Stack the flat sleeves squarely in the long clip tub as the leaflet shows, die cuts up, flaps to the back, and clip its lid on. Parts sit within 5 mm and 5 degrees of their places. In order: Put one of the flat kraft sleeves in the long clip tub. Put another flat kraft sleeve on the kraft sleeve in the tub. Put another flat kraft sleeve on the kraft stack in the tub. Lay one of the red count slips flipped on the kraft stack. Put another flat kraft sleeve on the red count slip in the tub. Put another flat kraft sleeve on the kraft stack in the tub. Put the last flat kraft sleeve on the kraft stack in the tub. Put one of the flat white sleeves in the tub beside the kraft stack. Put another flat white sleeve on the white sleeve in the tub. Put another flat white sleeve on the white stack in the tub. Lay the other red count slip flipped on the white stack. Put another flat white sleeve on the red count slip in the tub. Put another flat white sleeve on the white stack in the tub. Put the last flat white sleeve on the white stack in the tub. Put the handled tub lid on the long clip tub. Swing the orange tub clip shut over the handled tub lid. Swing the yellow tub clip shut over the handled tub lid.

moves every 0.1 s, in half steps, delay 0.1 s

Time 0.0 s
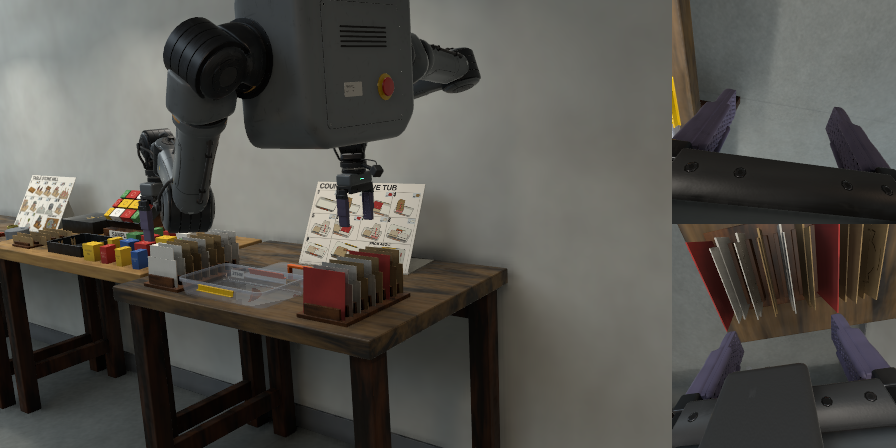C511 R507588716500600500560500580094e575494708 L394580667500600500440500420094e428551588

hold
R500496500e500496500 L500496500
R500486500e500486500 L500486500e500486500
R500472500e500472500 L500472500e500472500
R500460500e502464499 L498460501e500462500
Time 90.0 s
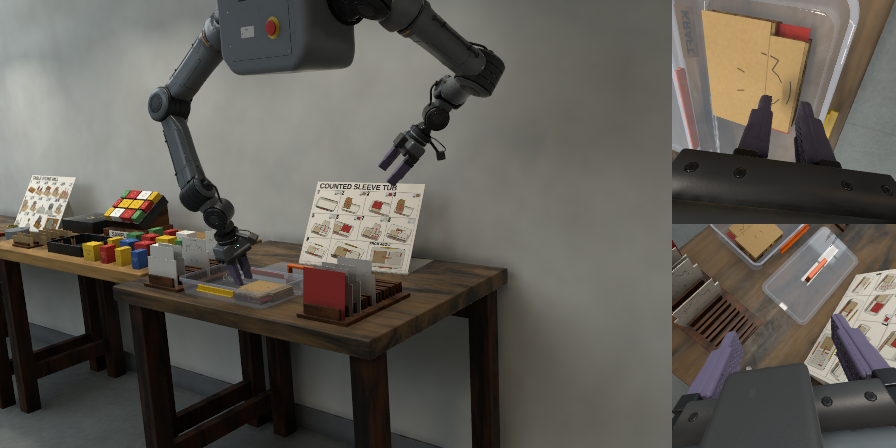C511 R530564765434574513483468593094e584496685 L424630744519595525436531430024e380505762

L437466549505574524500e493440575
L425468557505588524500e494434570
L423468556505592524500e496430563
L423468558504592522500
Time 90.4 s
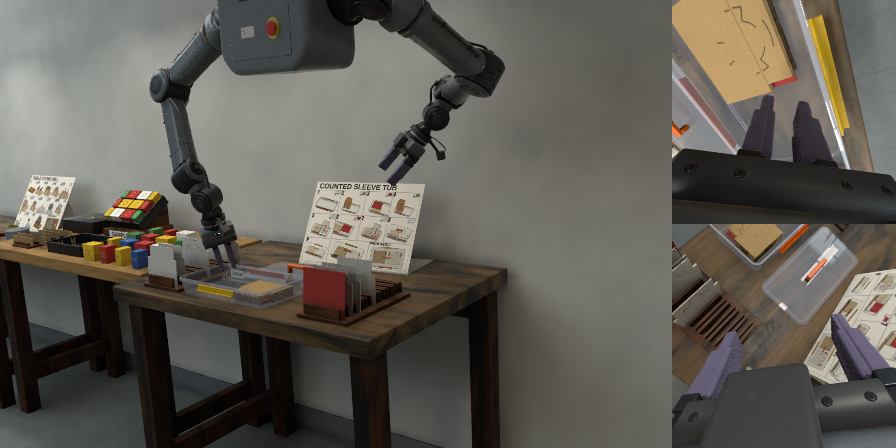C511 R530564765434574513483468593094e584496685 L410622755514597518404518479022e378493777

L423468558502592523500
L423466558501594521500
L423466556500594517500
L421468559497594516500
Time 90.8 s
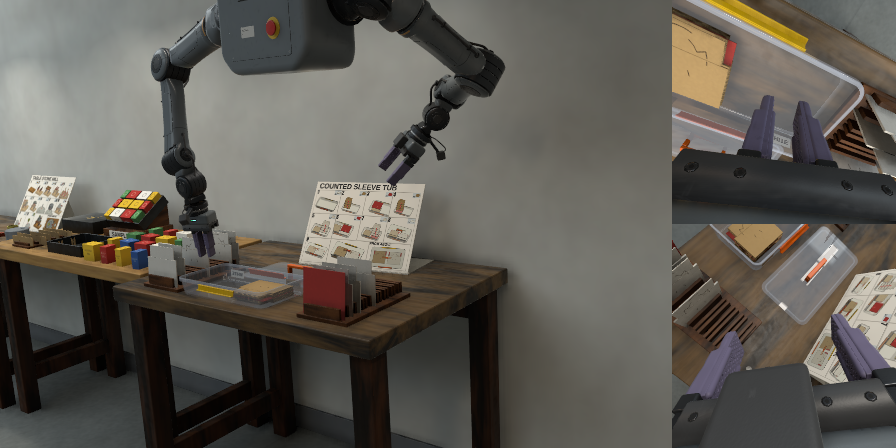C511 R530564765434574513483468593094e584496685 L393615768509599511413502549022e377477787

L421470557497594516500
L423474558497596514500
L423478558493596511500
L421488559493596509500
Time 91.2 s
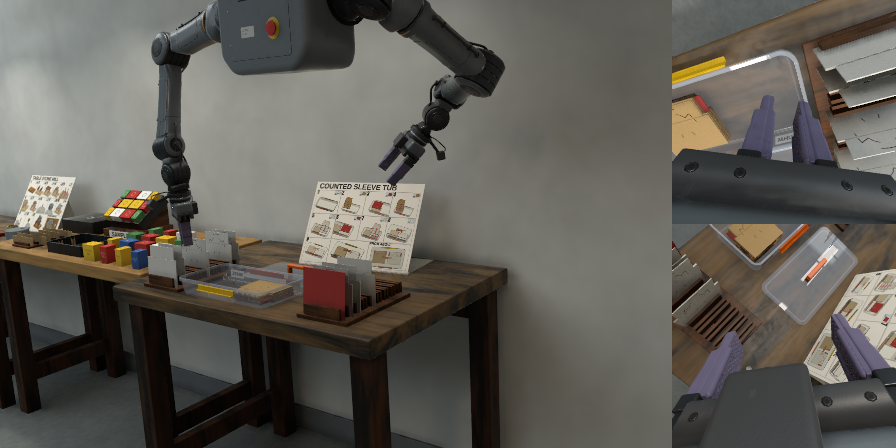C511 R530564765434574513483468593094e584496685 L376608781503600504468497595022e377466792

L423496558493594509500
L426500555492592507500
L431500551491586505500
L448500538492564503500
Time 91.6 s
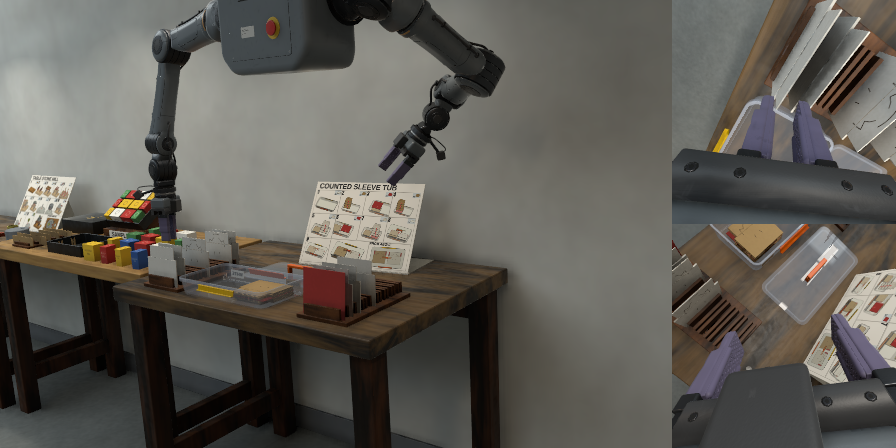C511 R530564765434574513483468593094e584496685 L359607793498600497537503593022e378463793

L468500524494540502500
L485500512498520501500
hold
hold
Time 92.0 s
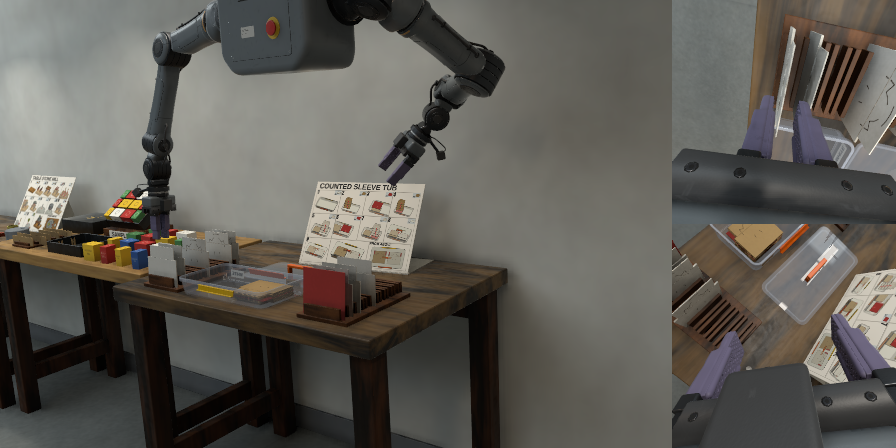C511 R530564765434574513482468593094e584496685 L353607798496600495561506579022e378465793

hold
L499520498
L499540496
L500546494
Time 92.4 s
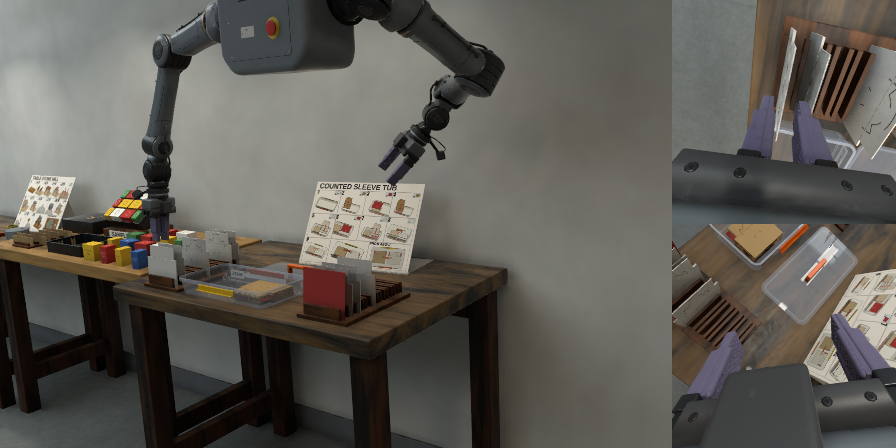C511 R529564765434574513482468593094e584496685 L353610798496600495560506579022e378467793

L499536498
L498520501
hold
hold
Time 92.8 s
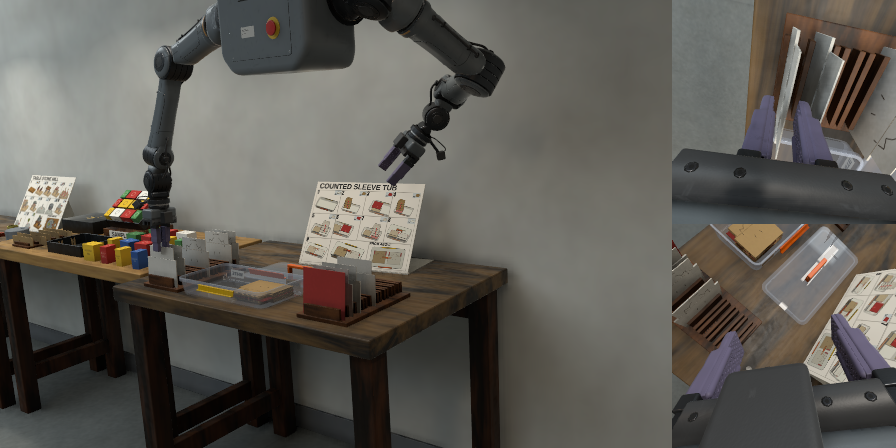C511 R530564765434574513482468593094e584496685 L352617797496600495560506579022e379475790

L500498500500500500478
hold
L500500500
hold
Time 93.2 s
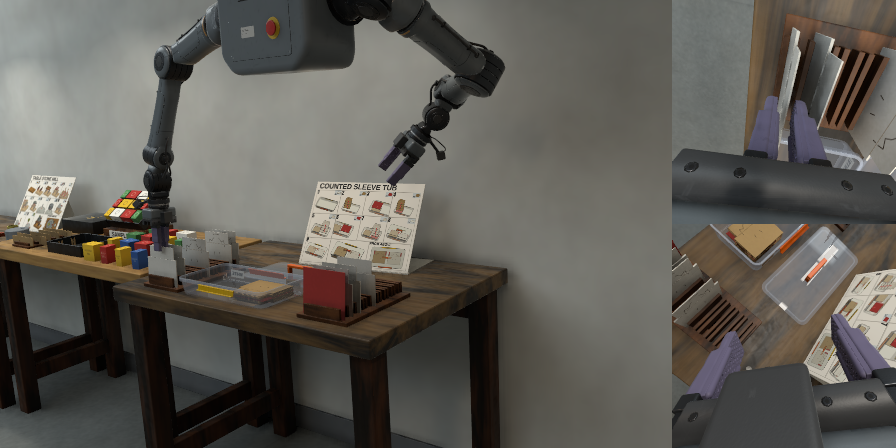C511 R530564765434574513482468593094e584496685 L352617797496600495560506579008e379475790

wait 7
L501502497
hold
hold
L502478499
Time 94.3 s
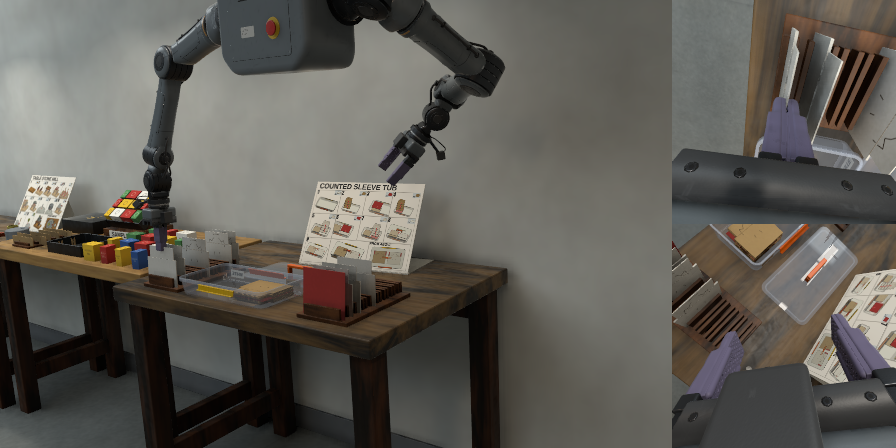C511 R530564765434574513483468593094e584496685 L352617797496600495560506579000e379475790

L504450499
L516410496
L537382484504500499500
L570376466513500489500
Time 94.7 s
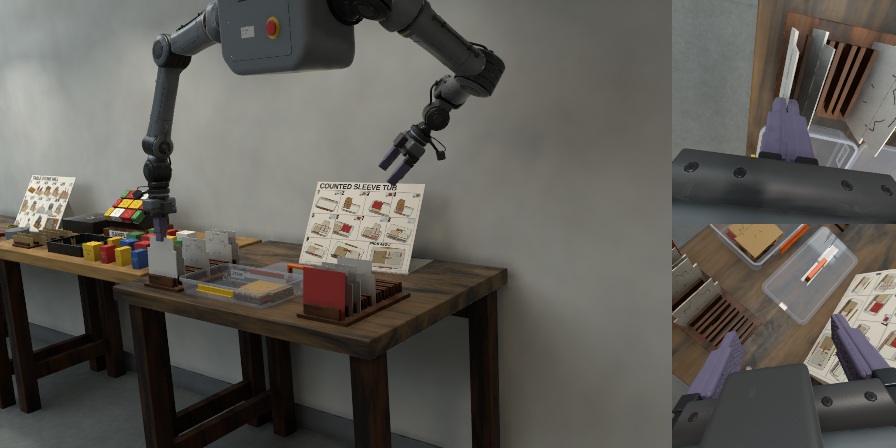C511 R530564765434574513483468593094e584496685 L354606796496600495560506579000e378463793

L600392446523500481500e508392505
L615444436533502473500
L621500436539502467500
L617548436541500466500
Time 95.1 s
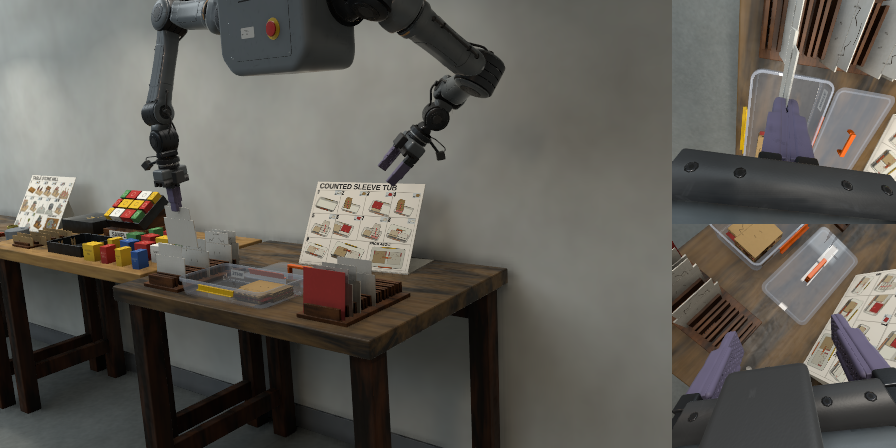C511 R529564765434574513483468593094e584497685 L374584787508599512561485578000e379443795

L606580446541500468500
L580594464541502468500
L555592486538502471500
L531570497530500478500
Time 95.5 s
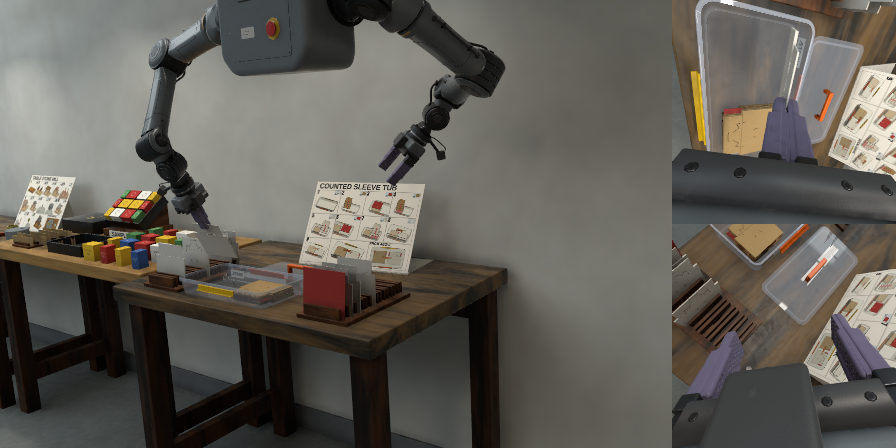C511 R530564765434574512482468593094e585497685 L396599776532586540553449568000e376476787

L514544503520500486500
L504520505
L501506504503500497500
hold
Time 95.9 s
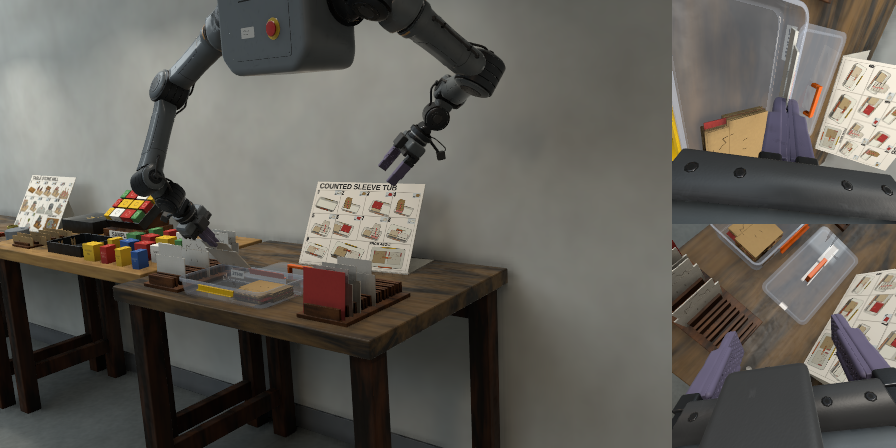C511 R530564765434574512482468593094e585497685 L400609776541575552547434559000e378494775

L501502497500500500500
L502504499
L500526500
L501552502
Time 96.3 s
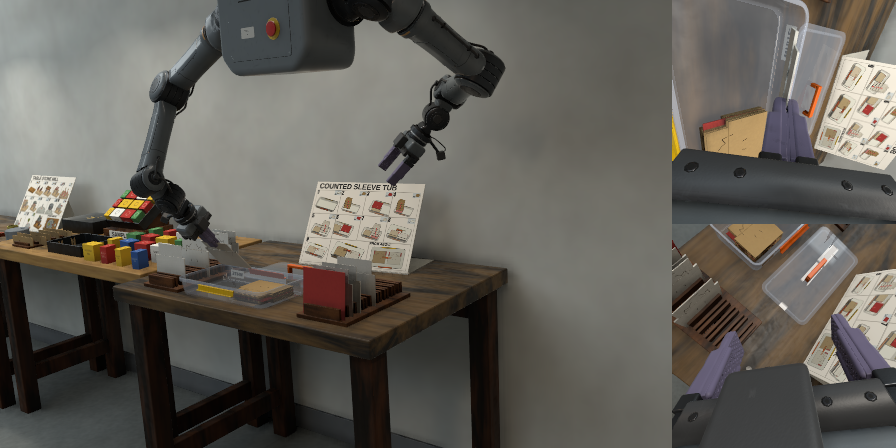C511 R530564765434574513482468593094e584497685 L400610776541574552546433558000e378495775

L502562499
L501558502
L498542501
L500526500501500502526
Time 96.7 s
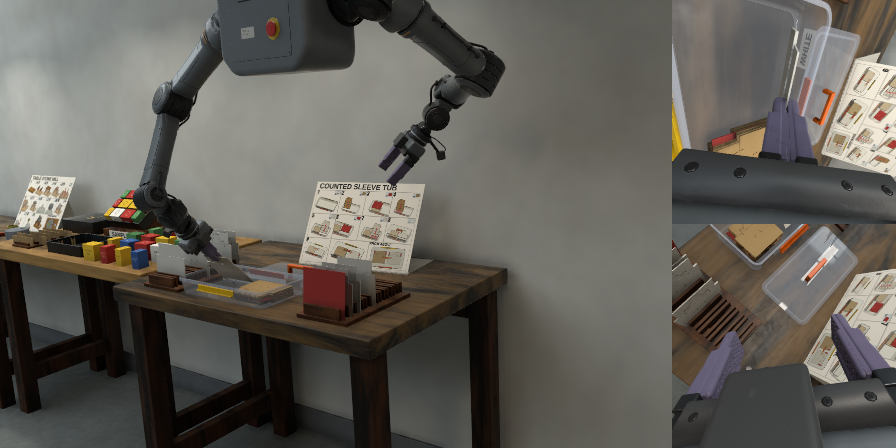C511 R530564765434574513482468593094e585497685 L400622776542574552546433558000e381504768

hold
L500502500
hold
hold
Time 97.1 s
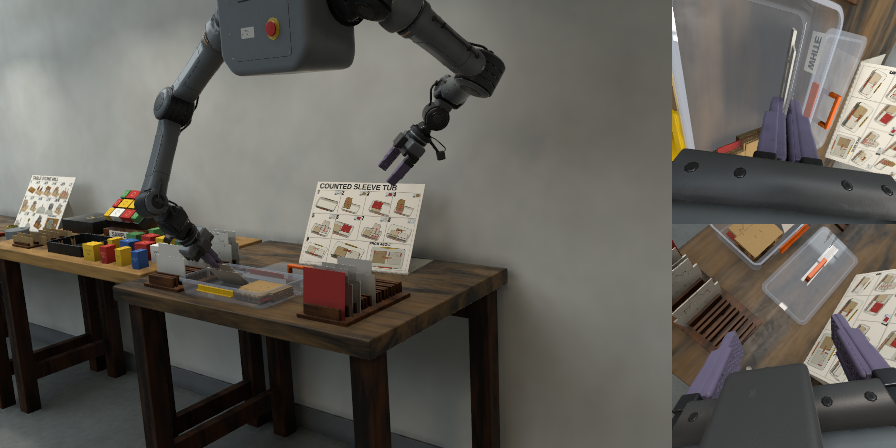C511 R530564765434574513482468593094e584497685 L400625776541574553546433558013e382506765

hold
hold
hold
L489514487
L480528475498500501500
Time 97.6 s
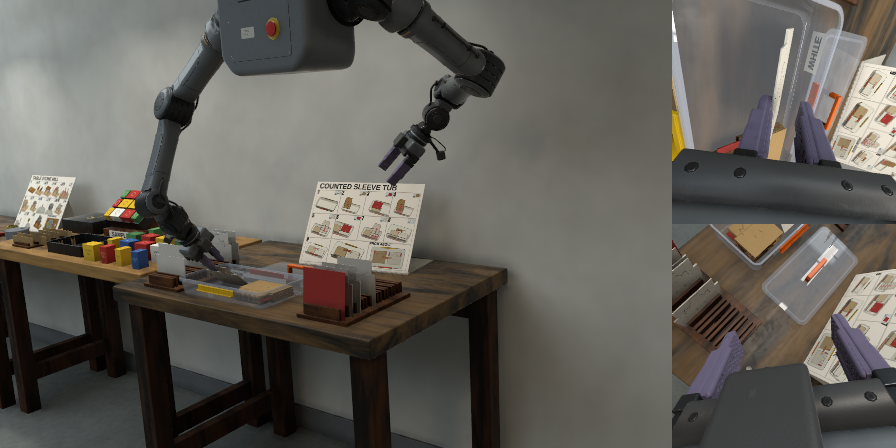C511 R530564765434574513483468593094e584497685 L400626776541574553547433558026e382506766

L481538471493500505500
L485540482487498511500
L490538491478498516500
L493536494472500523500e511478560
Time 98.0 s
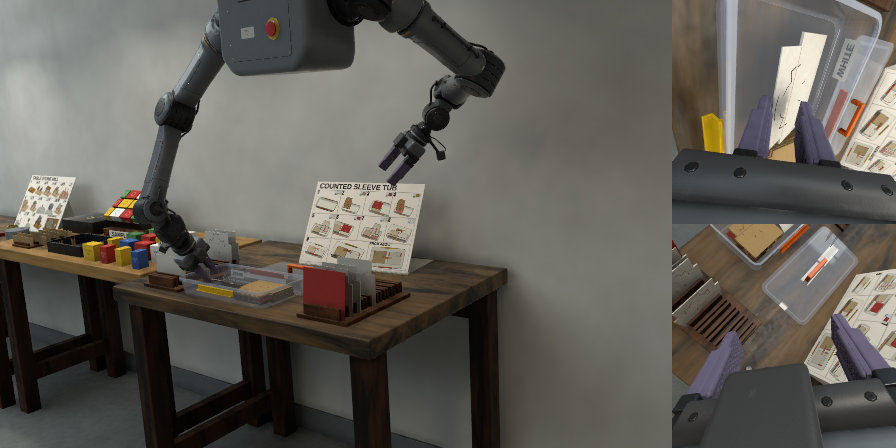C511 R530564765434574513482468593094e584497685 L396634771537580547550440563026e383510761

L495532498469500526500
L497522497468500524500
L495494491478500515500
L493466488491500505496
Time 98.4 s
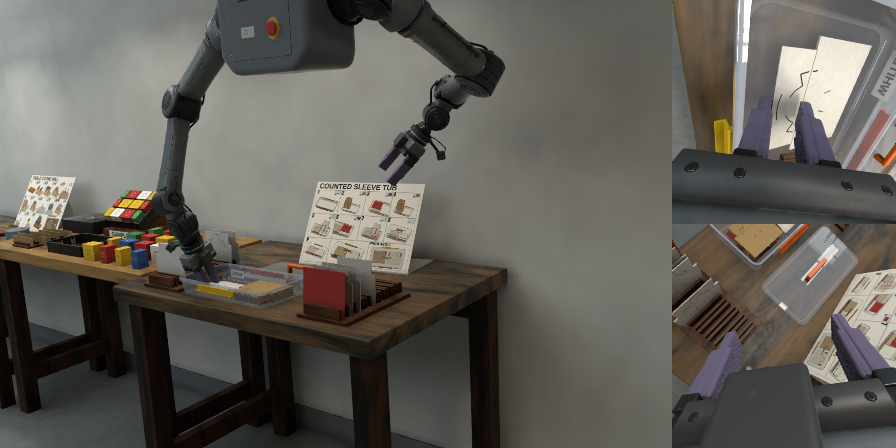C511 R530564765434574513483468593094e584496685 L395640770522593529558464573026e386505773

L509454479493500505500
L535452474492500507500
L572456463490500508506
L599458444490500508500
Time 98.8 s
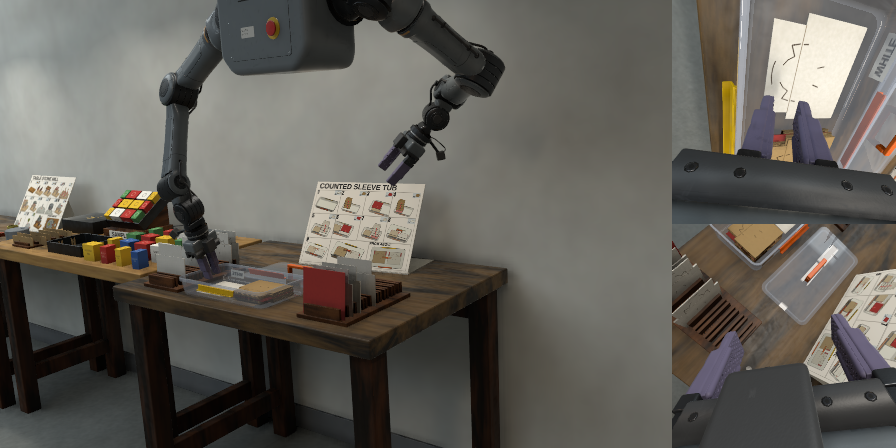C511 R530564765434574513483468593094e584496685 L400630765517596523559471575022e383496780

L616460434490500508500
L620458432489500506500e522512513
L619458430488500507500
L619460430488498509500
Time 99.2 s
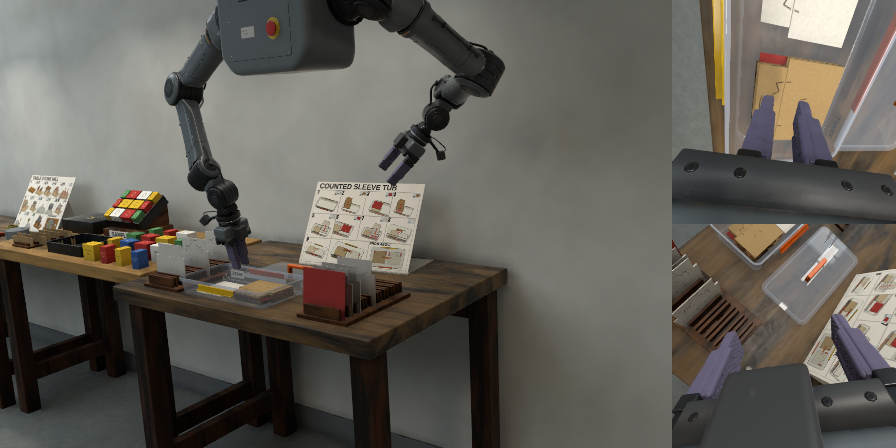C511 R530564765434574513483468593094e584496685 L425620750512598515561481577022e386495784

L621460430490498508500
L621460430490500508500
L622462432490500508500
L622468432490500508500
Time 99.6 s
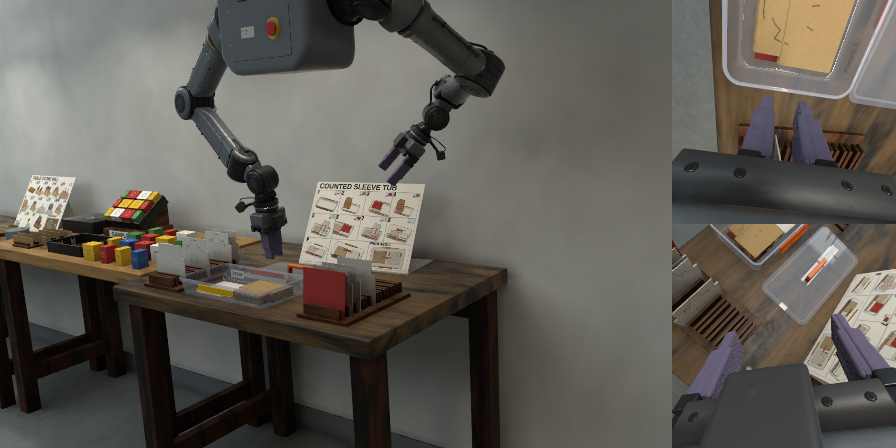C511 R530564765434574513482468593094e584496685 L452611735505600508561491579022e393504783

L621482430488500509500
L619494429488498509500
L612498433490498508500
L606498440492500507500
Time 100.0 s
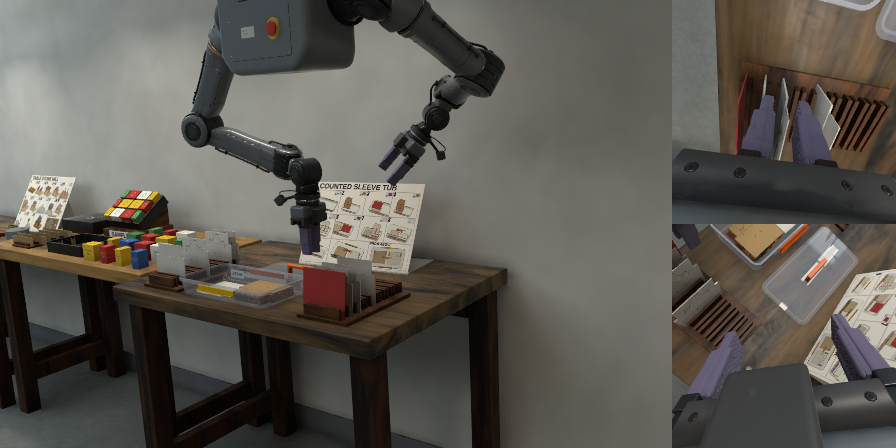C511 R530564765434574512482468593094e584496685 L478608719499600500560501580022e402522762

L580500456493500505500
L551500471494500502500
L521500488
L507500495
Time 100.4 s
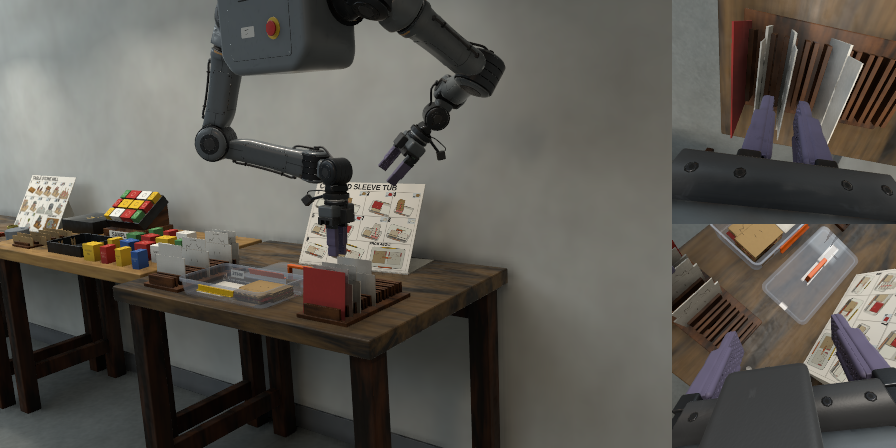C511 R530564765434574512482468593094e584496685 L494608711496600495560507580022e414531742

hold
hold
L500518500
L499538503
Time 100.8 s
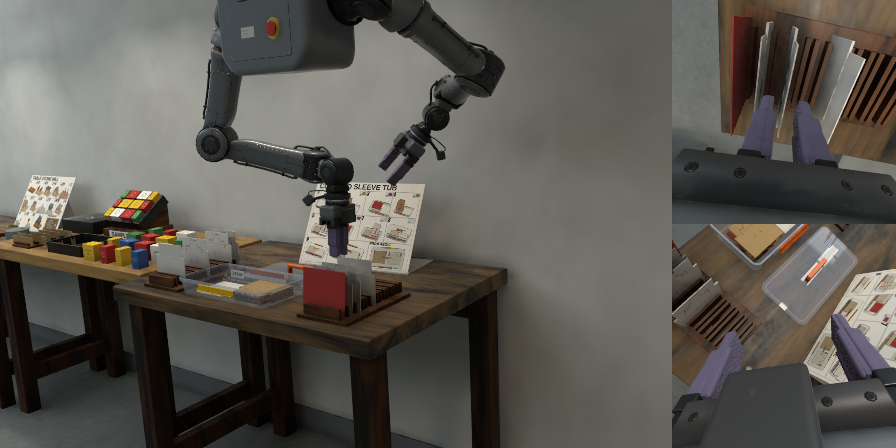C511 R530564765434574513482468593094e584496685 L494608710496600495560506580022e415532742

L497542503
L498534501
L497520499
hold
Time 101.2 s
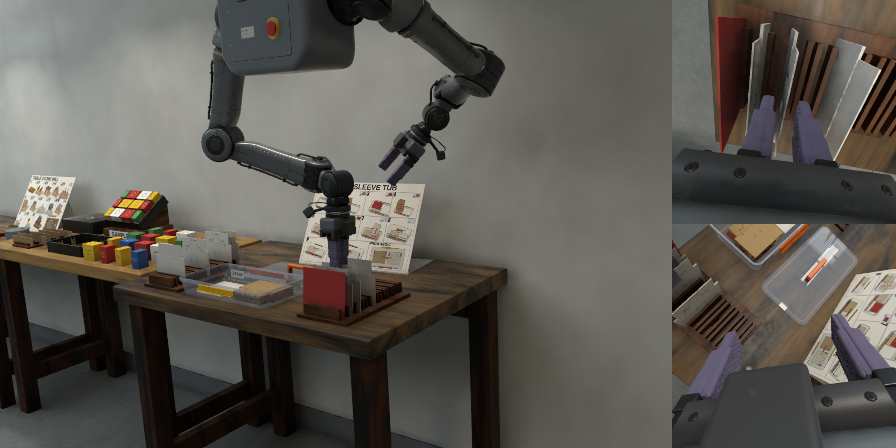C511 R530564765434574513482468593094e584496685 L494616711496600495560506580022e418532746

hold
L499500498500500500478
hold
hold
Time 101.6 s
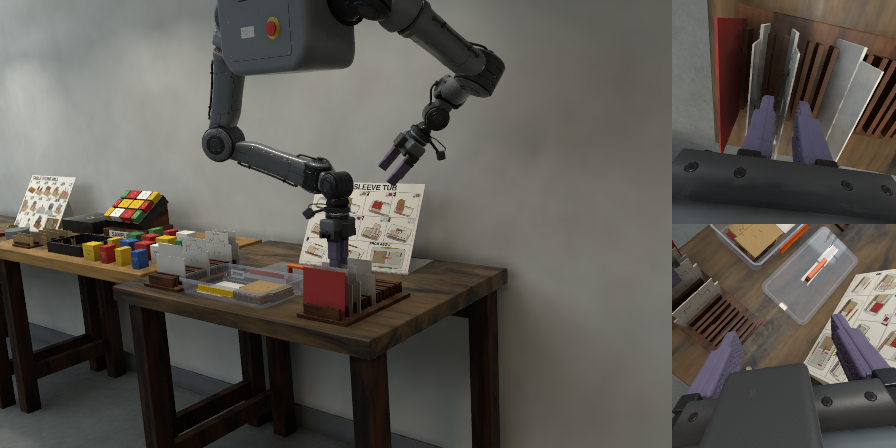C511 R530564765434574513482468593094e584496685 L493617711496600495560506580022e418532746

hold
hold
hold
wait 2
L503476501
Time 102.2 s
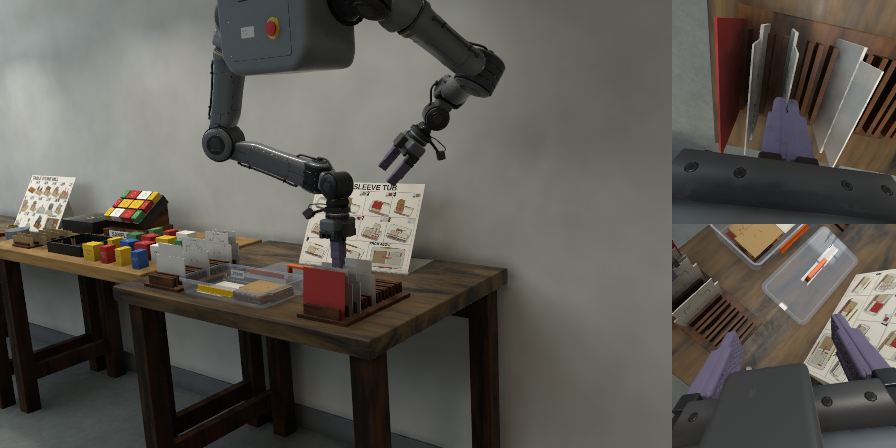C511 R530564765434574513482468593094e584496685 L493617711496600495560506580000e419532746

L501450504
L488432513
L468426529
L436450553
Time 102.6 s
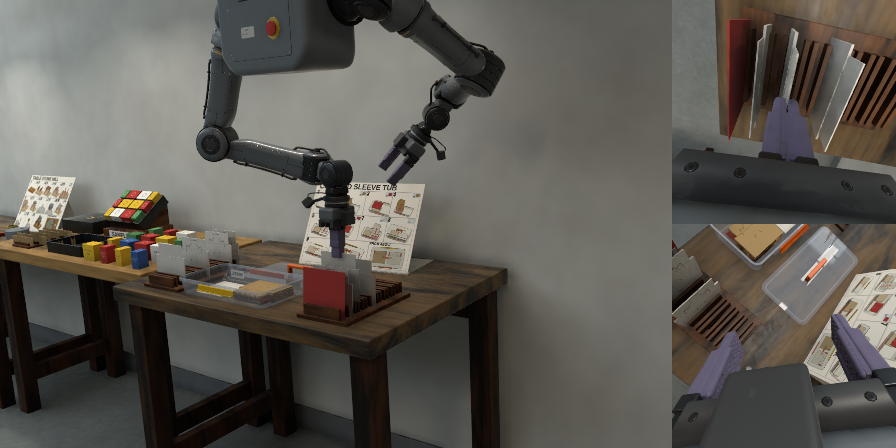C511 R530564765434574513482468593094e584496685 L493607712496600495560506580000e413531742

L410480569
L396496581
L392500582
L389500581504500499500e409426555
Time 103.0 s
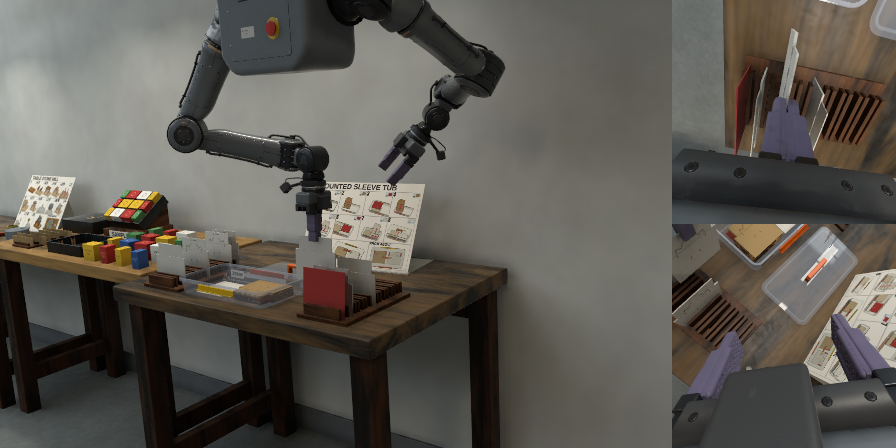C511 R530564765434574513483468593094e584496685 L475600726496600495560506580000e394522738

L392500578507500495500e413408606
L413500566512500491500e433400625
L432500542515502488500
L438500535517502487500
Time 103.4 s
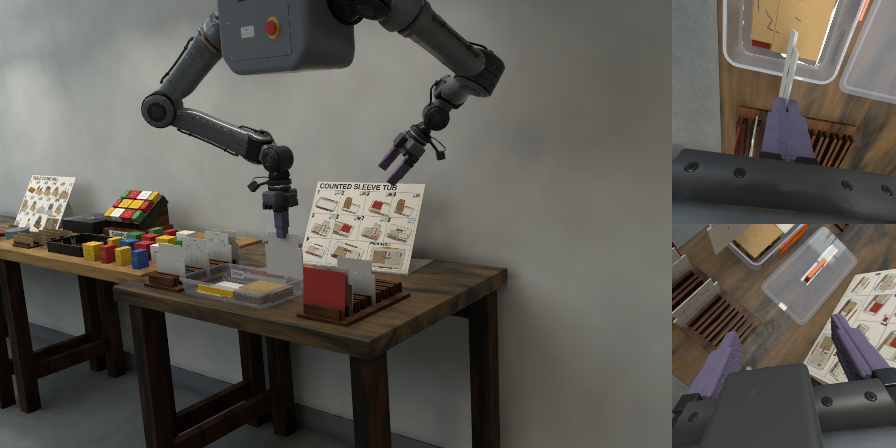C511 R529564765434574513483468593094e584496685 L453600743500600500561500580000e376504756

L435502539517500487500e474430546
L429506543522500484500e473440520
L417508548527500480500e476446511
L408508557530500478500
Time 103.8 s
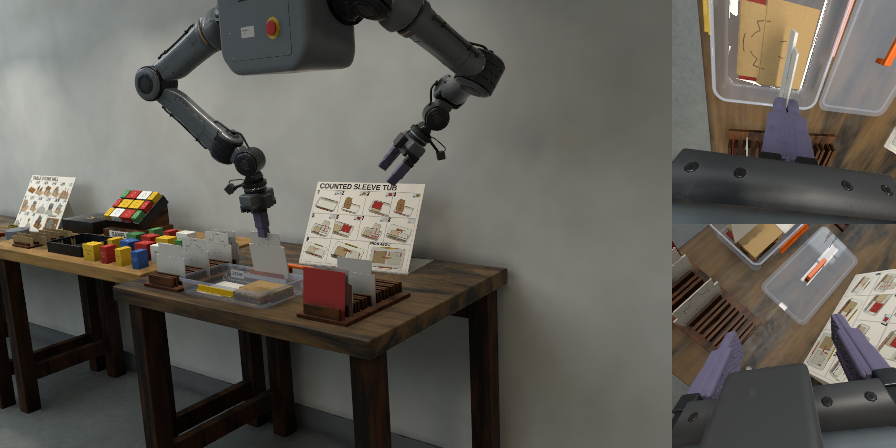C511 R530564765434574513483468593094e584496685 L439601751511599513560483578000e370487769

L395514567535500474500
L387522569538500471500
L387528569538502471500
L401530562535500474500
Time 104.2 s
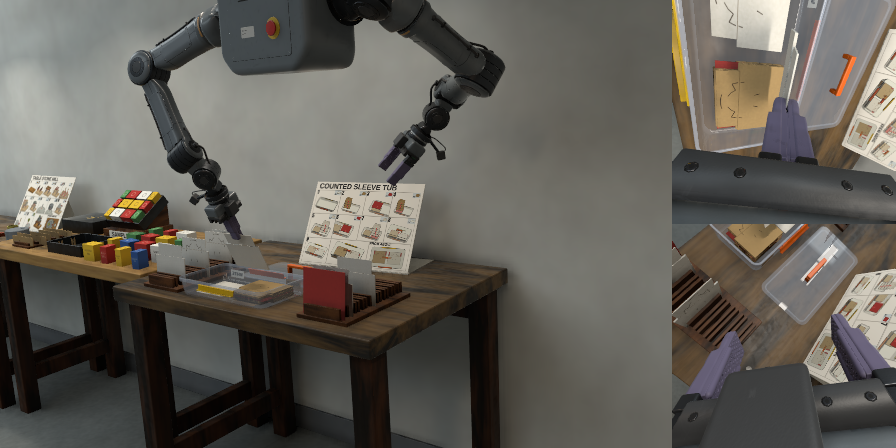C511 R530564765434574513483468593094e584496685 L416604766529588537554453570000e366479768

L430526543525500482500
L459520522514500491500
L482512509507498495500
L494504502502498499500
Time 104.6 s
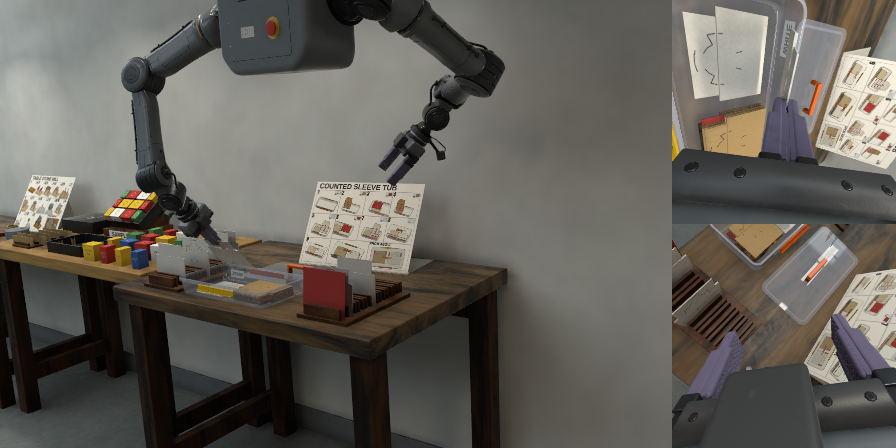C511 R530564765434574513482468593094e584496685 L401609776542575552547434558000e364485758

hold
hold
L497528499
L497554497
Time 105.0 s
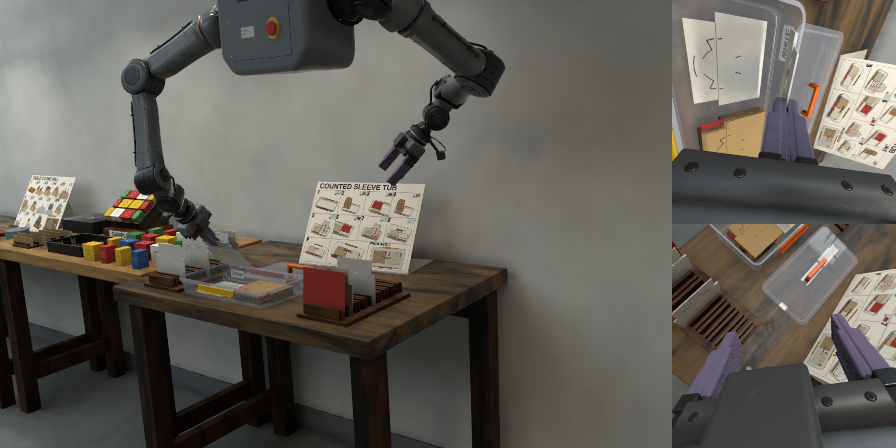C511 R530564765434574513482468593094e584496685 L400609776542574552546433558000e364486758

L499562498500498500500
L497558499
L498542501
L500524500499500503526
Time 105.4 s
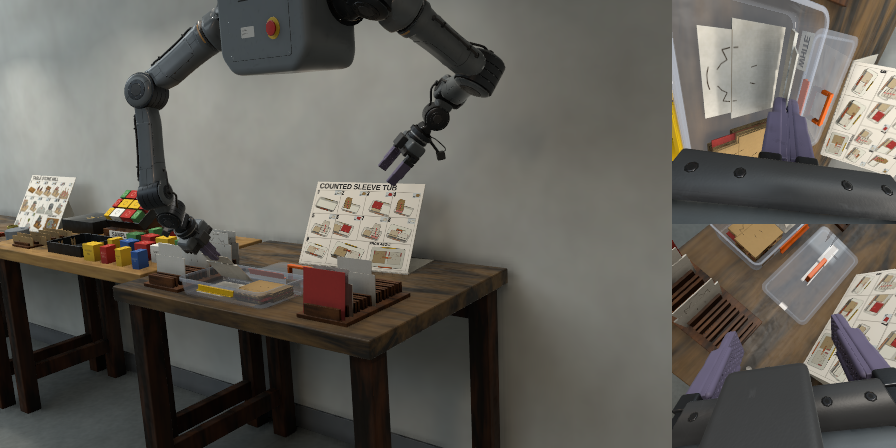C511 R530564765434574513482468593094e584496685 L399622776541574553546433558000e368496750

L498510501
L500504500500500500500
L500502500
hold
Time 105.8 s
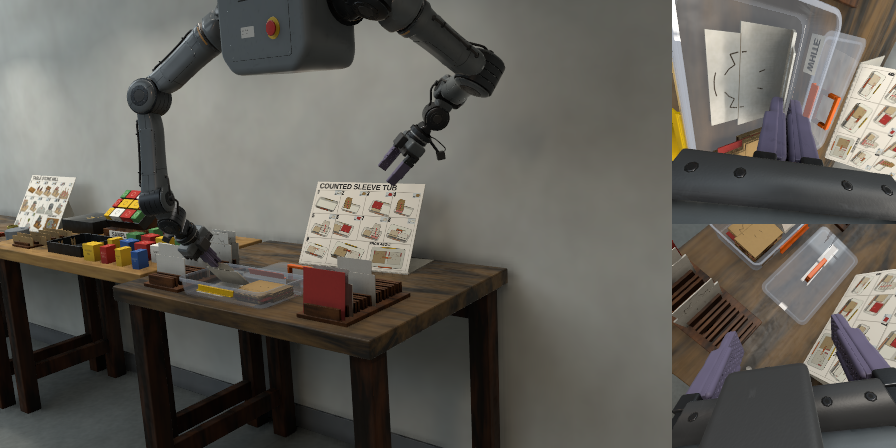C511 R530564765434574513482468593094e584496685 L399625776541574553546433558013e370499749

hold
hold
hold
L491516488
L483532476498500501500
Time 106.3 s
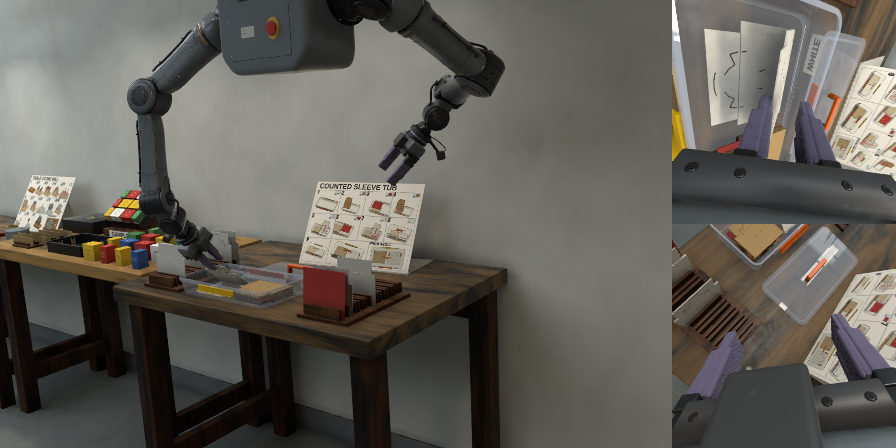C511 R530564765434574513482468593094e584496685 L399625776541574553546433558026e370499749

L481540473493500505500
L484540480487500511500
L490538491478500516500
L493536494472500523500
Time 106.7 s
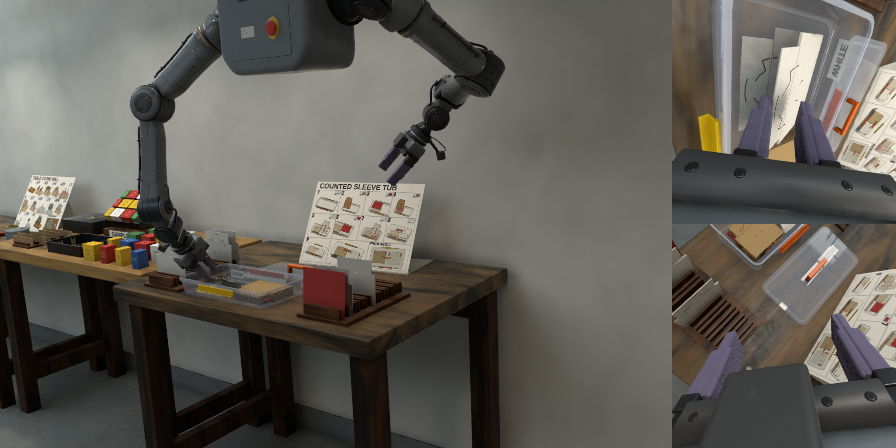C511 R530564765434574512482468593094e584496685 L396633771538579549549438562026e373504745

L496532500469500526500
L499522496468500524500
L495494493480500516500
L493466488491500505496
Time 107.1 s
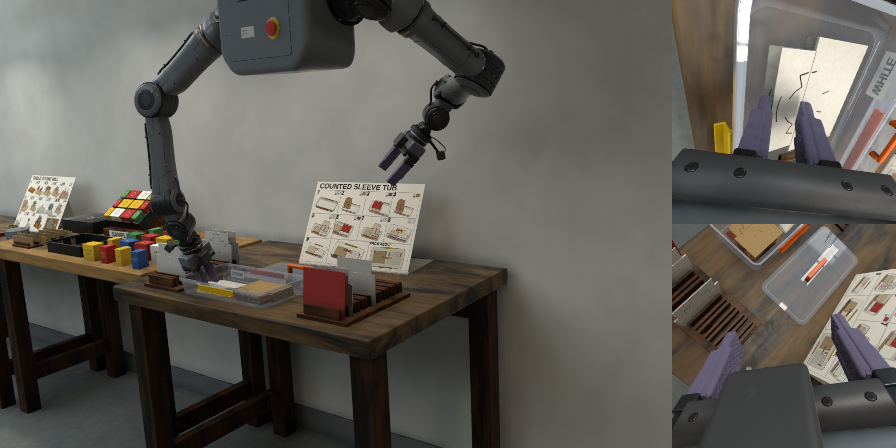C511 R530564765434574513483468593094e584496685 L395640771523593530557462572026e373500756

L508458480493500505500
L534458483491500505500
L572460476491500505506
L597462462492500507500
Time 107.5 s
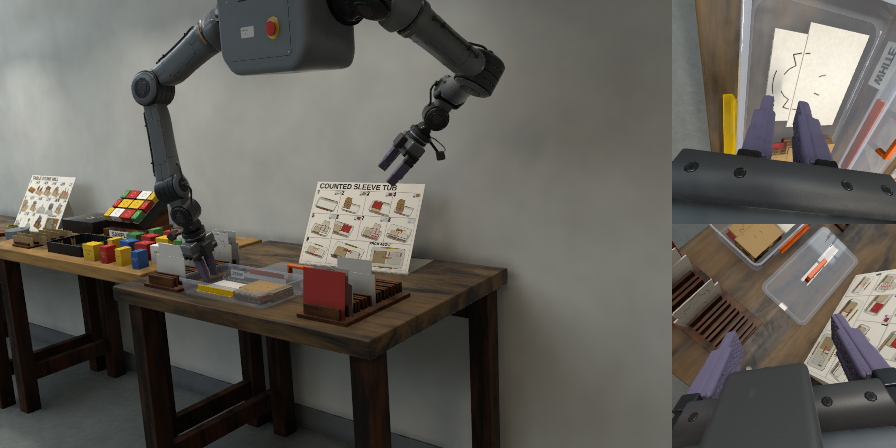C511 R530564765434574513483468593094e584496685 L397631767518595524559470575022e370492763

L613466454489498506500
L616466455489498506500
L618464455492500507500
L618464450492500507500
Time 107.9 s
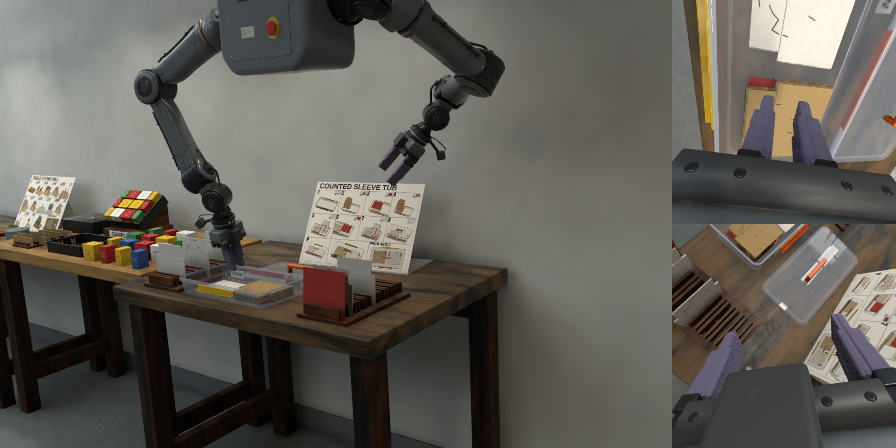C511 R530564765434574513483468593094e584496685 L421623758513598517560478577022e371492765

L618464450489500506500e527544488
L617464453489500506500
L618464455491500505500
L617464453490500508500
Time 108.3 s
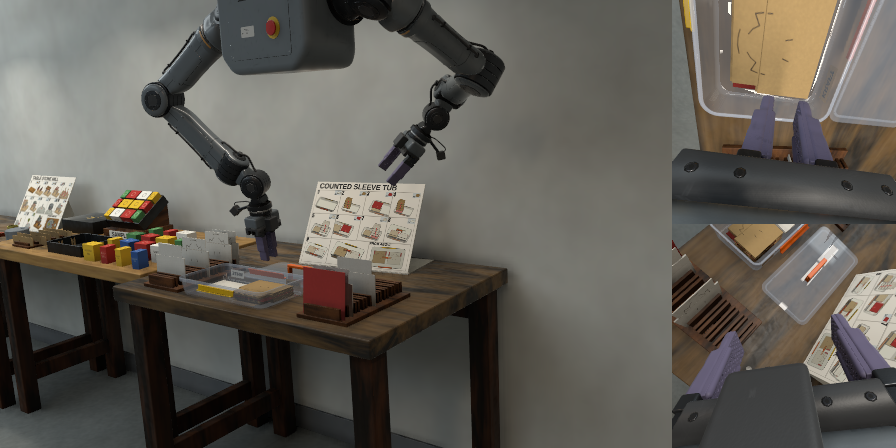C511 R530564765434574513482468593094e584496685 L446615747508599511561487578022e376502762

L617470453490498508500
L619478454491498505500
L617488453489500506500
L617494453490500508500
